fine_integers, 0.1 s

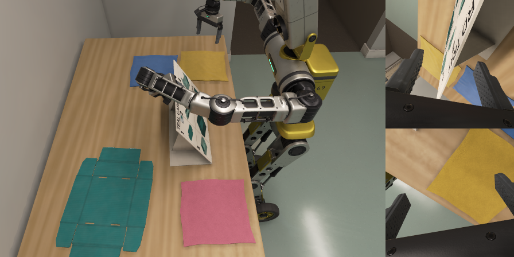R 322 -368 282, 12 12 -99, 70 -71 0, 110. L 500 6 280, -46 -42 -78, 86 0 -50, 66. Base. Camera 484 865 1128, -4 -61 -79, -100 7 0
32239,-36819,28224,-28357,-11692,-2407,11000,49971,557,27993,-19324,-21717,10079,6574,0,0,0

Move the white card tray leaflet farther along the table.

32231,-36798,28233,-28354,-11690,-2409,11000,49258,-740,25577,-19339,-21755,10070,6574,-5,0,0
